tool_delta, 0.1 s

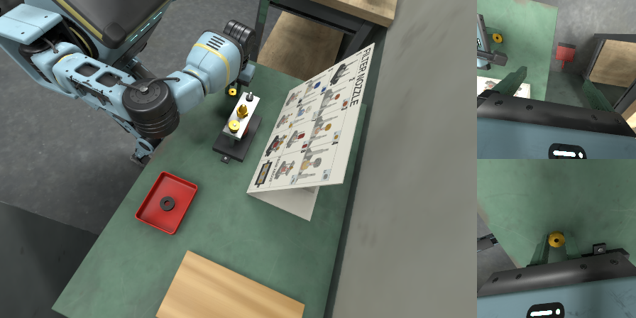R 45 636 560, 0 100 0, 93 0 -38, 29. L 145 454 743, 0 100 0, 43 0 90, 110. Base. Camera 650, 9 90 43, 99 -10 0

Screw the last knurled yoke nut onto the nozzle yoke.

R500501478500500490492 L500500500 B500500500
